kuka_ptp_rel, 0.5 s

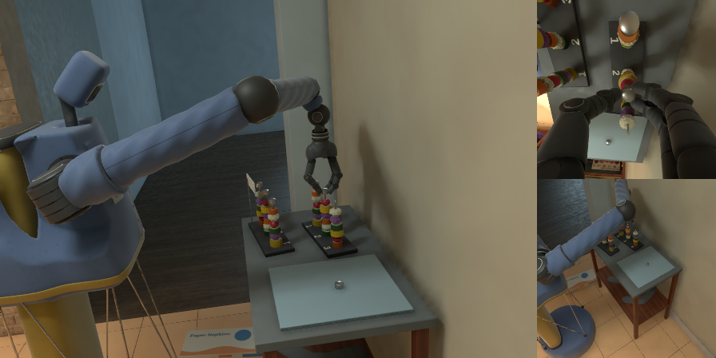R joints 111 5 -105 78 -83 22 156, 831 112 201, 0 -1 -100, 100 8 0, 14, tips 0 -19 177, 15 17 178, -15 18 178. Torso joints 612. Base. Camera 556 -1371 736, 5 95 -31, 99 -8 -9

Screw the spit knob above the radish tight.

PTP_REL {A1 2.25, A2 -0.34, A3 -3.93, A4 0.95, A5 3.83, A6 2.96, A7 -36.63}
GRIP(29.5)
SET_thumb({thumb_x 0.0, thumb_y -9.8, thumb_z 0.4})
SET_index({index_x 0.0, index_y 10.2, index_z 0.8})
SET_middle({middle_x 0.0, middle_y 8.8, middle_z 0.7})
SET_torso({t1 0.9})
